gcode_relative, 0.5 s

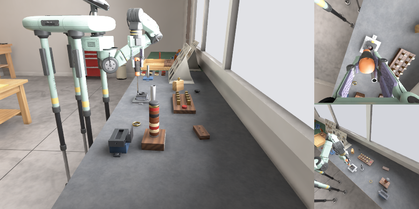R 491 -188 215, 0 0 -100, 82 57 0, 31. Base. Camera 877 -1285 417, -22 91 -36, 97 24 0

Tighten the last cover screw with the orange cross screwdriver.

G91 G1 X0.2 Y3.1 Z0.3 A0.0 B0.0 C60.7 S21.7
